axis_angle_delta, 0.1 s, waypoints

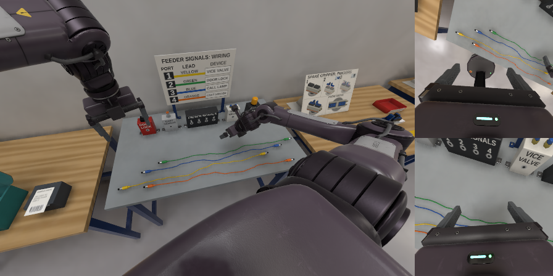R 485 -441 133, 52 -5 -85, 1 -100 7, 110. L 512 -10 393, 0 0 -100, 0 -100 0, 110. Base. Head -34 51. Camera 119 -46 729, 52 -35 -78, -55 -83 0

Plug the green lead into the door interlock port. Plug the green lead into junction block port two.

right position: -1.4 -0.9 -3.4; rotation: -0.45 -0.16 -0.88 10.3
left position: 0.0 0.0 0.0; rotation: -0.62 -0.77 0.14 0.1
base: 0.0 0.0 0.0
